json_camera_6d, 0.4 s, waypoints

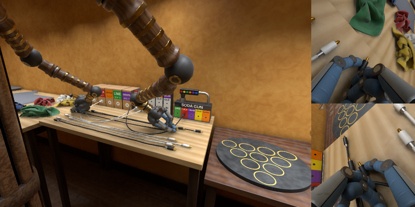R 107 152 939, 78 63 3, -60 73 34, 0, tips 0 21 144, 17 0 179, 0 -26 103, -17 0 178. L -641 55 1243, -76 50 42, -56 -82 -4, 0, tips 0 -21 145, 17 0 179, 0 25 103, -18 0 179. Base. Camera 429, 1 -96 -29
{"right": {"position": [0.107, 0.152, 0.939], "rotation": [-0.187, 0.284, -0.940, -0.597, 0.727, 0.338], "gripper": 0.000, "thumb": [0.000, 0.021, 0.144], "index": [0.017, 0.000, 0.179], "middle": [0.000, -0.026, 0.103], "ring": [-0.017, 0.000, 0.178]}, "left": {"position": [-0.641, 0.055, 1.243], "rotation": [-0.327, 0.273, -0.905, -0.564, -0.824, -0.045], "gripper": 0.000, "thumb": [0.000, -0.021, 0.145], "index": [0.017, 0.000, 0.179], "middle": [0.000, 0.025, 0.103], "ring": [-0.018, 0.000, 0.179]}, "base": [0.000, 0.000, 0.000]}

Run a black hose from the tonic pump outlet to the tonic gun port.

{"right": {"position": [0.107, 0.158, 0.940], "rotation": [-0.185, 0.281, -0.942, -0.590, 0.735, 0.335], "gripper": 0.000, "thumb": [0.000, 0.027, 0.141], "index": [0.015, 0.000, 0.178], "middle": [0.000, -0.025, 0.112], "ring": [-0.019, 0.001, 0.180]}, "left": {"position": [-0.641, 0.060, 1.245], "rotation": [-0.327, 0.271, -0.905, -0.556, -0.830, -0.048], "gripper": 0.000, "thumb": [0.000, -0.027, 0.137], "index": [-0.002, 0.000, 0.167], "middle": [0.000, 0.026, 0.112], "ring": [0.001, 0.000, 0.168]}, "base": [0.000, 0.000, 0.000]}
